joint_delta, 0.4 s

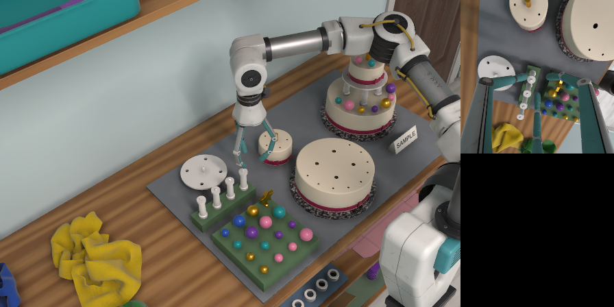R joints 112 21 -103 83 -72 86 72, 551 7 168, 0 0 -100, -97 23 0, 47, tips 0 -31 200, 26 15 200, -26 15 200. Torso joints 314. Camera -177 645 1158, 56 -44 -71, -65 -76 -4

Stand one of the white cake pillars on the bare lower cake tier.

R470474503469477489356473t500515497i483490496m517490496
